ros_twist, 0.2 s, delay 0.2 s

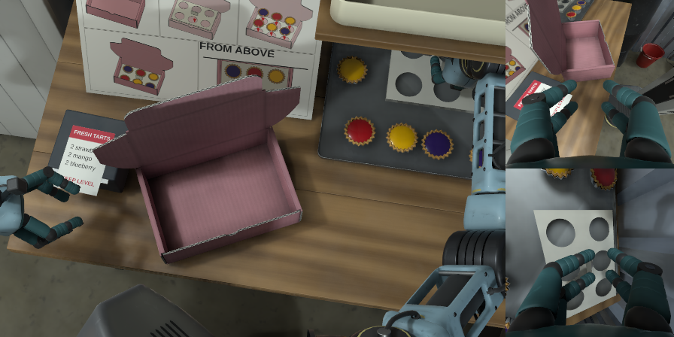R 613 -468 70, 45 9 -89, 86 -32 40, 17, tips 19 -1 127, 19 32 131, -19 32 131, -19 1 125. L 375 179 158, 6 -76 -64, -100 -8 0, 36, tips 19 26 131, 19 -26 131, -19 -26 131, -19 26 131. Base. Camera 33 -100 1255, 33 -1 -94, -8 -100 -2

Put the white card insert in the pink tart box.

right_twist: {linear: {x: 0.001, y: 0.003, z: -0.058}, angular: {x: 0.00, y: 0.00, z: 0.00}}
right_gripper: {position: 0.017}
right_thumb: {thumb_x: 0.000, thumb_y: 0.000, thumb_z: 0.000}
right_index: {index_x: 0.000, index_y: 0.000, index_z: 0.000}
right_middle: {middle_x: 0.000, middle_y: 0.000, middle_z: 0.000}
right_ring: {ring_x: 0.000, ring_y: 0.000, ring_z: 0.000}
left_twist: {linear: {x: 0.000, y: 0.000, z: 0.000}, angular: {x: 0.00, y: 0.00, z: 0.00}}
left_gripper: {position: 0.036}
left_thumb: {thumb_x: 0.000, thumb_y: 0.000, thumb_z: 0.000}
left_index: {index_x: 0.000, index_y: 0.000, index_z: 0.000}
left_middle: {middle_x: 0.000, middle_y: 0.000, middle_z: 0.000}
left_ring: {ring_x: 0.000, ring_y: 0.000, ring_z: 0.000}
cmd_vel: {linear: {x: 0.000, y: 0.000}, angular: {z: 0.00}}
